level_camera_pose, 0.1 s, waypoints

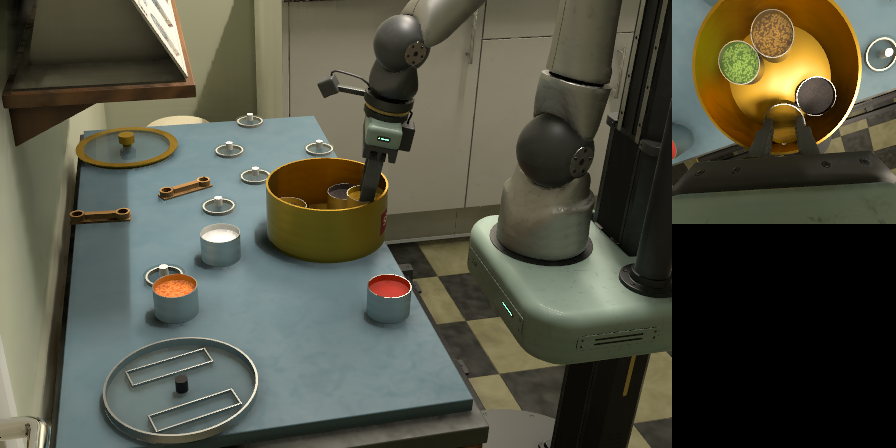R 57 541 1102, -17 99 1, 4 0 100, 28. Base. Camera 1452, 1 48 88, 100 -2 0
R514635525483599501504500600028 B500500500

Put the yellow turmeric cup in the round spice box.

R514639525483599500504500600032 B500501500
